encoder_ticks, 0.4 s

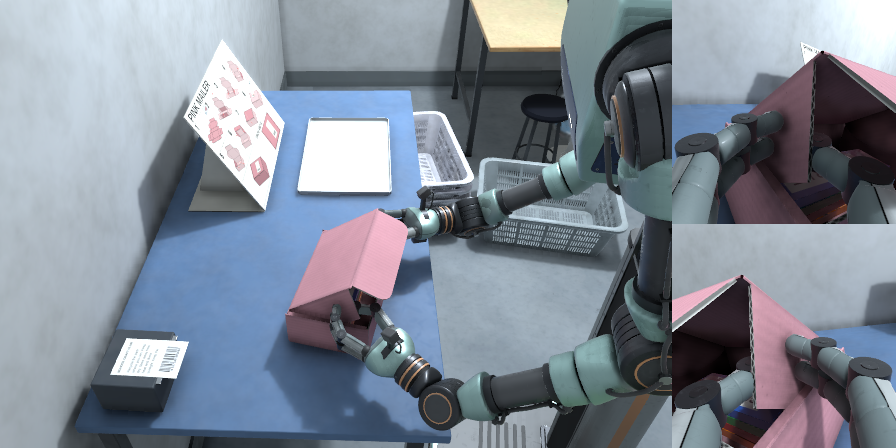R joints -22 -4 76 137 -50 -50, 418 -93 109, 86 50 12, 51 -84 -15, 6, tips 0 -10 147, 12 9 147, -12 15 148. L joints -20 3 75 138 -53 -44, 427 132 109, 82 -56 12, -57 -81 16, 5, tips 0 10 146, 12 -9 146, -12 -15 147. Torso joints 828. Base. Camera 278 776 877, 18 -74 -65, -98 -22 -2
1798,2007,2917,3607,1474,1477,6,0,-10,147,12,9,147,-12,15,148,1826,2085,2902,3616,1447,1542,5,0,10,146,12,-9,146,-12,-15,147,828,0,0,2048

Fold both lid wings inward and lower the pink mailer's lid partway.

1804,2010,2910,3597,1468,1486,0,0,-3,144,12,5,146,-12,8,146,1829,2090,2904,3606,1440,1558,18,0,20,146,12,-19,146,-12,-24,147,827,0,0,2048
